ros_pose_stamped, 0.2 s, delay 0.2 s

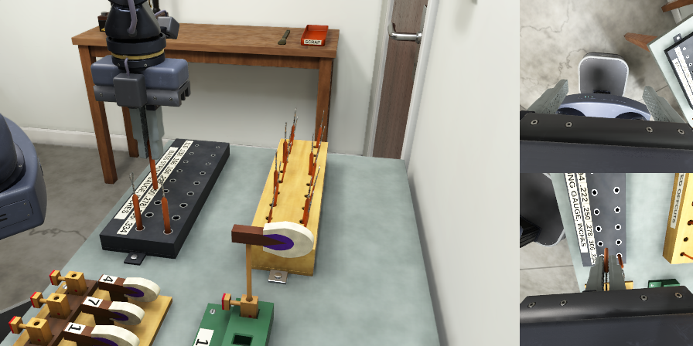R 255 -426 138, 0 0 -100, 66 -76 0, 6. L 377 -5 286, 0 0 -100, 0 -100 0, 110. Camera 23 -953 417, 54 68 -50, 78 -63 0
right_pose: {position: {x: 0.2549, y: -0.4259, z: 0.1376}, orientation: {x: -0.937, y: -0.350, z: -0.001, w: 0.001}}
right_gripper: {position: 0.0065}
left_pose: {position: {x: 0.3773, y: -0.0046, z: 0.2858}, orientation: {x: -1.000, y: 0.000, z: 0.001, w: 0.001}}
left_gripper: {position: 0.1100}

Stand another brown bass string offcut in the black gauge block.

right_pose: {position: {x: 0.2430, y: -0.4177, z: 0.0979}, orientation: {x: -0.937, y: -0.350, z: -0.001, w: 0.002}}
left_pose: {position: {x: 0.3773, y: -0.0047, z: 0.2858}, orientation: {x: -1.000, y: 0.000, z: 0.001, w: 0.000}}
